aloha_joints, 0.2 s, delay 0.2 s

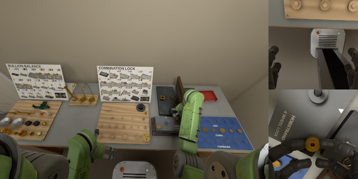R joints 16 -16 43 84 125 142 77, 426 -295 70, 0 0 -100, 85 52 0, 20, tips 18 -19 130, 18 17 131, -18 11 128, -18 -11 128. L joints -6 -47 15 148 112 157 -152, 189 187 120, 0 0 -100, 0 -100 0, 126, tips 18 74 147, 18 -74 147, -18 -74 147, -18 74 147. Torso joints 790. Base. Camera 106 2 800, 61 1 -79, 2 -100 0
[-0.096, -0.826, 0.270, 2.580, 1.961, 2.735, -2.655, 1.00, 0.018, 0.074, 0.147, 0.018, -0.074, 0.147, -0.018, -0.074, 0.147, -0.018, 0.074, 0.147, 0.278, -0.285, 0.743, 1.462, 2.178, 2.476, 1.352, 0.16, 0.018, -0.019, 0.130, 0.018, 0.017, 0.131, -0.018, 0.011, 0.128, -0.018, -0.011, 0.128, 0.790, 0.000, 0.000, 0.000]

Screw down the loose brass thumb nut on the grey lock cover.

[-0.099, -0.826, 0.269, 2.581, 1.961, 2.735, -2.653, 1.00, 0.018, 0.074, 0.147, 0.018, -0.074, 0.147, -0.018, -0.074, 0.147, -0.018, 0.074, 0.147, 0.294, -0.249, 0.590, 1.622, 2.089, 2.584, 2.204, 0.04, 0.018, -0.014, 0.128, 0.018, 0.007, 0.127, -0.018, 0.009, 0.127, -0.018, -0.009, 0.127, 0.790, 0.000, 0.000, 0.000]
